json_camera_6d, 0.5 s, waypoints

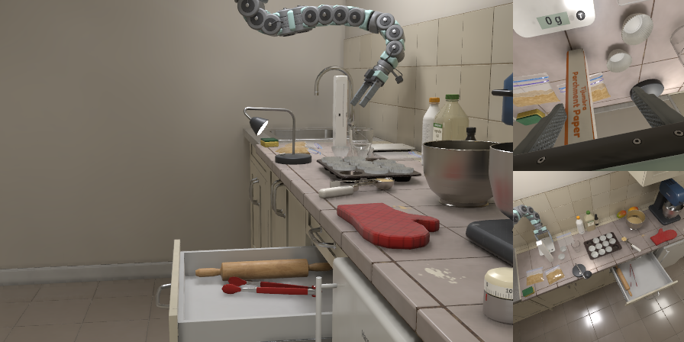R 410 -274 2382, -59 81 3, 17 15 -97, 100. Base. Camera 1236, -1 -99 -16
{"arm": {"position": [0.410, -0.274, 2.382], "rotation": [0.793, 0.566, 0.227, 0.170, 0.153, -0.974], "gripper": 0.100}, "base": [0.000, 0.000, 0.000]}

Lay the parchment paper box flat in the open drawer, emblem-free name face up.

{"arm": {"position": [0.360, -0.245, 2.419], "rotation": [0.715, 0.667, 0.209, 0.136, 0.160, -0.978], "gripper": 0.076}, "base": [0.000, 0.000, 0.000]}
